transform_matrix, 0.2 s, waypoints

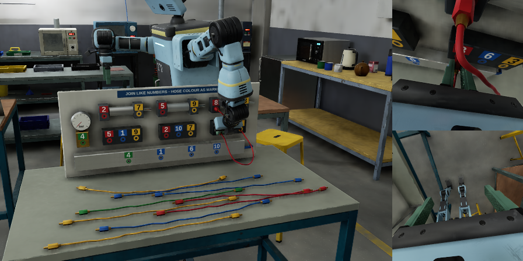R 346 -116 328, 0 0 -100, 0 -100 0, 110. L -66 394 168, -3 -79 -62, -100 4 0, 14. Base. Camera 574 1836 671, -33 -90 -30, -94 34 1
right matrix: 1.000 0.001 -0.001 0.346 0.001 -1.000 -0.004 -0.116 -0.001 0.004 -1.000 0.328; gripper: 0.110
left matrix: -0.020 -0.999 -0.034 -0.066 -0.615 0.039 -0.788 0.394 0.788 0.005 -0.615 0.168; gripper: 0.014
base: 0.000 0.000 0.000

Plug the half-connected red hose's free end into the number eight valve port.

right matrix: 1.000 0.001 -0.001 0.346 0.001 -1.000 0.000 -0.120 -0.001 0.000 -1.000 0.327
left matrix: -0.017 -0.999 -0.036 -0.066 -0.636 0.038 -0.770 0.395 0.771 0.010 -0.637 0.169; gripper: 0.000
base: 0.000 0.000 -0.001
